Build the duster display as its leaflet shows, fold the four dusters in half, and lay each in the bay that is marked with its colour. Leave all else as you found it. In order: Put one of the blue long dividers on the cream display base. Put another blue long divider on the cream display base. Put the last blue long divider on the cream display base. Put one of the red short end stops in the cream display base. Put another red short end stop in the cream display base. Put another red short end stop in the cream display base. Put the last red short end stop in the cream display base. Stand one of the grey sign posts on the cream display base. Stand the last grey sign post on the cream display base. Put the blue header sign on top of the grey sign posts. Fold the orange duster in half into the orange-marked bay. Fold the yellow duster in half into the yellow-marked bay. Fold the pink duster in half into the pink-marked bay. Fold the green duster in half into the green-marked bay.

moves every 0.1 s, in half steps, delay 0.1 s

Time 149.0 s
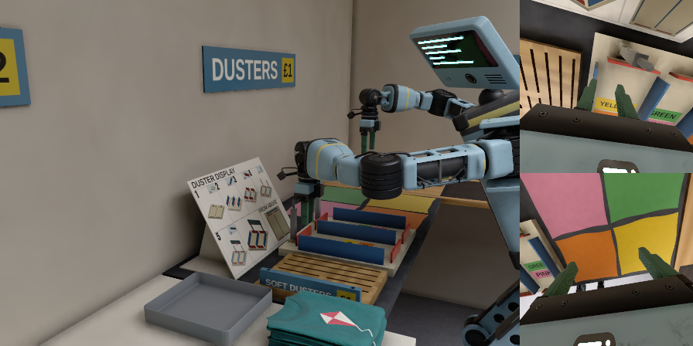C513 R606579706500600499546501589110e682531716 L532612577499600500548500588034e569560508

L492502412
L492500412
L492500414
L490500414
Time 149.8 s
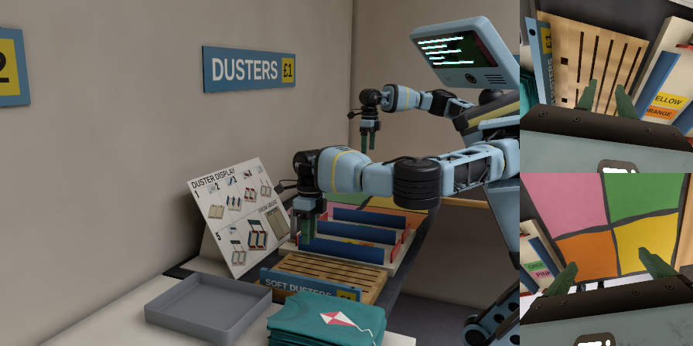C513 R606579706500600499546501589110e682531716 L529612538499600500548500588034e581558481

L490502414
L490500412
L492500412
L492504414
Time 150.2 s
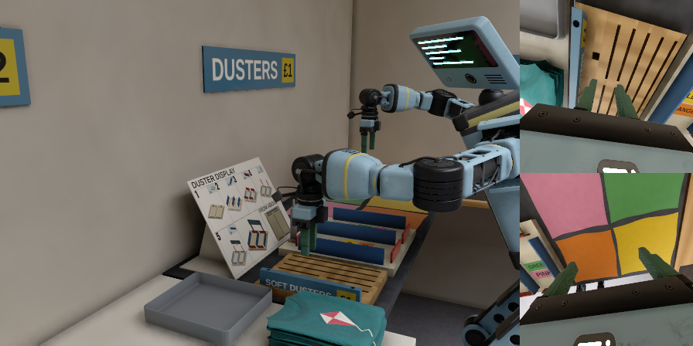C513 R606579706500600499546501589110e682531716 L526613519499600500548500588034e588556471

L492516424
L493530436
L497544463
L500550486498500500500
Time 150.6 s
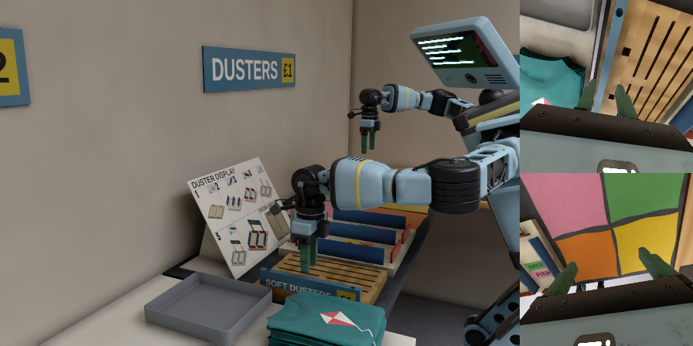C513 R606579706500600499546500589110e682531716 L525619506499600500548500588034e592556467

L500544498
L498536500
L500524500
L500514500
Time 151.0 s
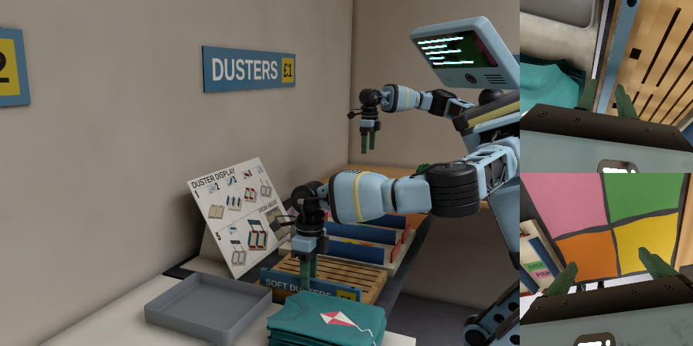C513 R606579706500600499546500589110e682531716 L525627505499600500548501588034e592558468

hold
hold
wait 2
L500500502502500500466
hold
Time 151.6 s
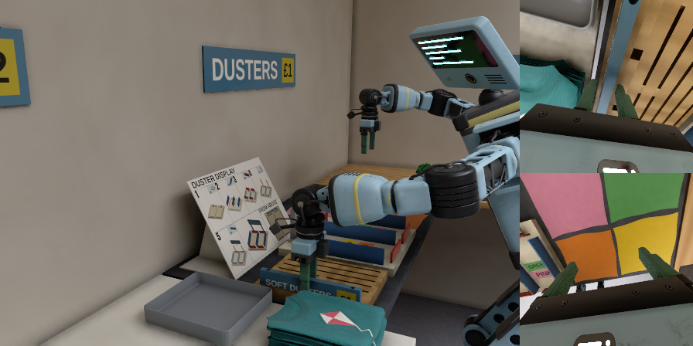C513 R606579706500600499546500589110e682531716 L525628505499600500548500588033e592559468

hold
hold
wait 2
L500494500
L500490500
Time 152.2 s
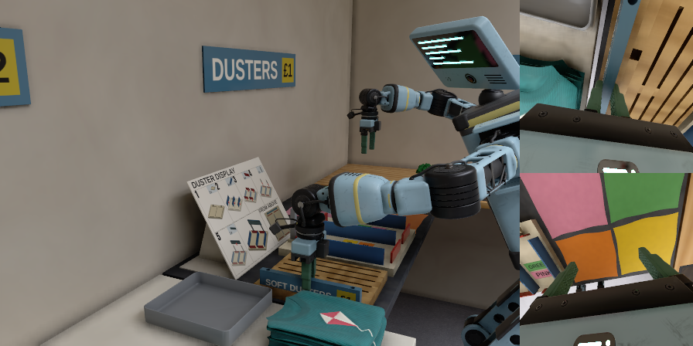C513 R606579706500600499546500589110e682531716 L525628505499600501548500588015e592559468

L500480500
L500470500
L500460502
L499452504
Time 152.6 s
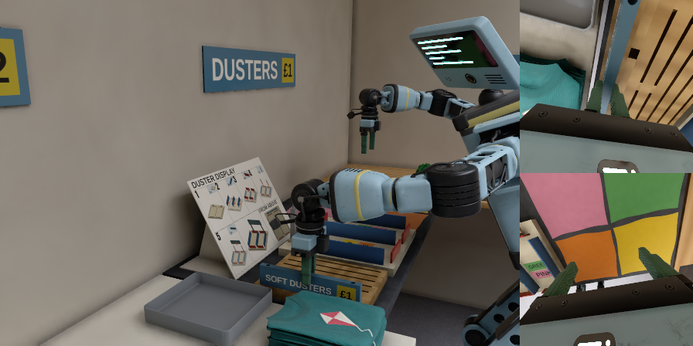C513 R606579706500600499546500589110e682531716 L525622505499600500548500588015e592557467

L500442512e496480501
L503438521500502500500e493484505
L504442531500512500500e491494509
L504454541500522500500e484492514
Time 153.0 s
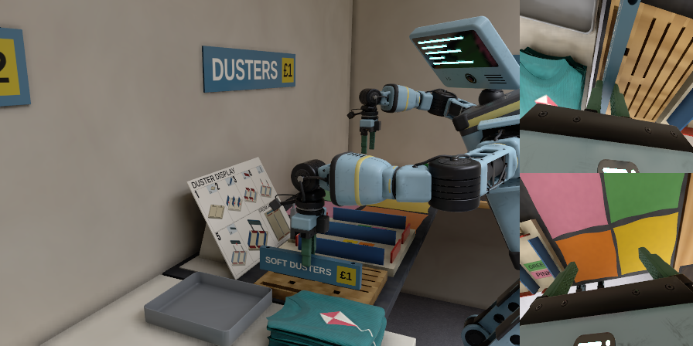C513 R606579706500600499546500589110e682531716 L525610509499600500549500587015e591554468

L503460551500528500500e479492519
L504462557500528500500e476500525
L505464563500528500500e474498529
L505468563500528500500
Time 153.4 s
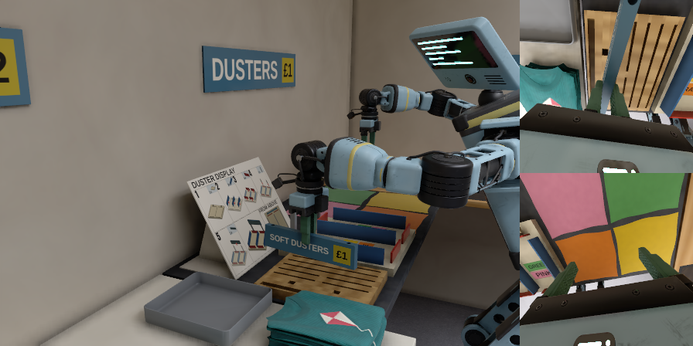C513 R606578706500600500546500589110e682531716 L526601520499600500566500575015e587553473

L505468563500528500500
L505466563500528500500
L505468563500526500500
L505468565500526500500
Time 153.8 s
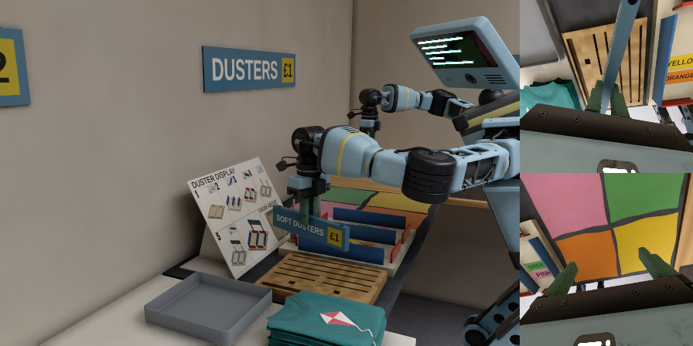C513 R606579706500600499546500589110e682531716 L528594534499600500581501559015e581553481

L505472565500528498500
L507476566500528500500
L507478568502528500500
L507478568502528500500e478488545
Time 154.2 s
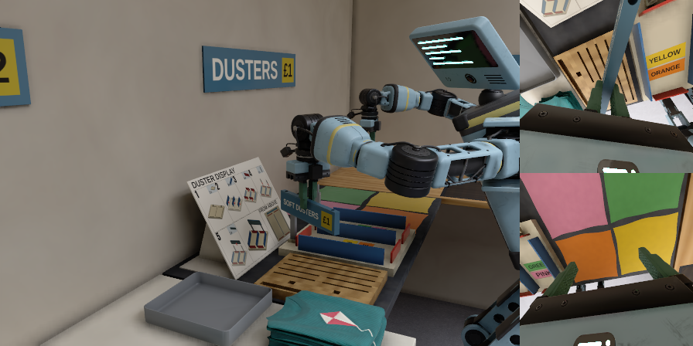C513 R606579706500600499546500589110e682531716 L529588548499600500591501541015e575552490

L507480568500528500500e477486551
L506482570500528500500e478490554
L506488572500526500500e480494554
L506488574500526500500e482492558
